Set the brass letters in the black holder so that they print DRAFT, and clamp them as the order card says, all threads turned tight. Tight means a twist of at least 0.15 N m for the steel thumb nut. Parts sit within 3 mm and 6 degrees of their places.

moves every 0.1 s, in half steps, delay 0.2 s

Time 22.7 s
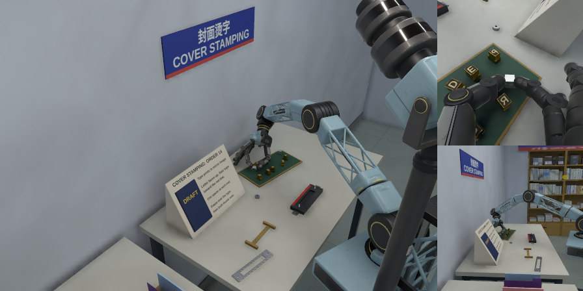C532 R541750615474557422404487523013t500480675i530596676m500516677r470595676e599663571

R500508500
R500510500
R500498500
hold
hold
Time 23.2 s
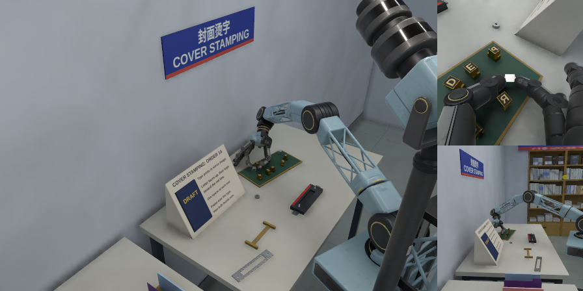C532 R541752615474557422404487523013t500481675i530596676m500517678r470595676e599664572

R501500498
hold
hold
Rt500503499m500493498
Rt500501500m500499500
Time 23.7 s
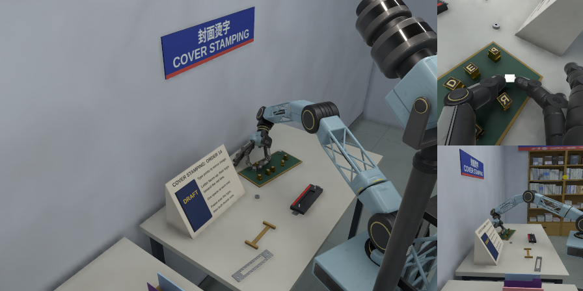C532 R541751615474557422404487523013t500481675i530596676m500517678r470595676e599664571

Rt500499500m500501500
hold
Rt500499500m500501500
Rt500499500
Rt500495500m500504500
hold
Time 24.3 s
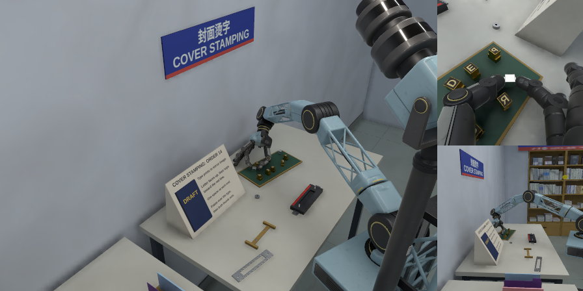C532 R541751615474557422404487523017t500479675i530596676m500519678r470595676e599664571

Rt500497500
Ri500513493m500502500r500513493
R500492500t500499500i500520488r500517491
R500480500i500520487m500501500r500520487
R500474500505500498500i500515489m500501500r500516489
